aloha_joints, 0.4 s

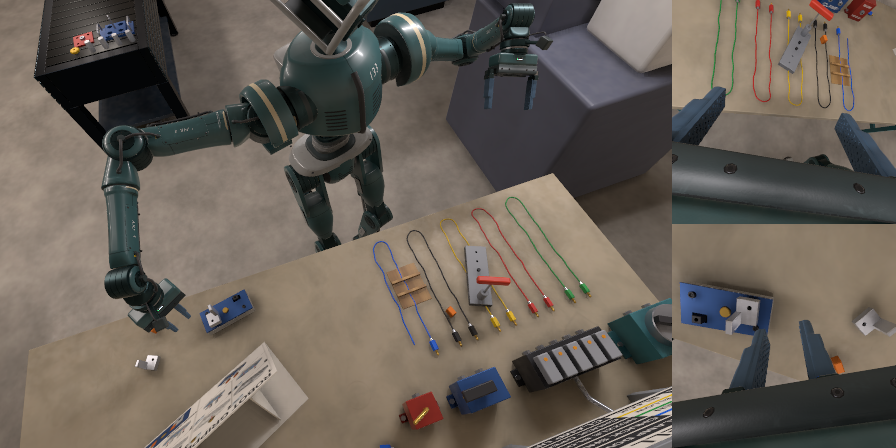R joints 54 109 -74 85 -71 65 -46, 276 -660 144, 17 3 -98, 32 -95 3, 31. L joints -11 60 53 133 -80 91 10, 343 339 321, 58 -45 -68, -42 -88 23, 110. Torso joints 485. Base. Camera 733 -415 1025, -44 23 -87, 56 83 -7
[-0.197, 1.048, 0.921, 2.322, -1.392, 1.589, 0.182, 1.00, 0.946, 1.901, -1.296, 1.480, -1.235, 1.128, -0.796, 0.28, 0.485, 0.000, 0.000, 0.000]

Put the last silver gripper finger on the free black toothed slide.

[-0.197, 1.048, 0.921, 2.322, -1.392, 1.589, 0.183, 1.00, 0.837, 1.916, -1.261, 1.456, -1.346, 0.931, 0.023, 0.32, 0.484, 0.000, 0.000, 0.000]
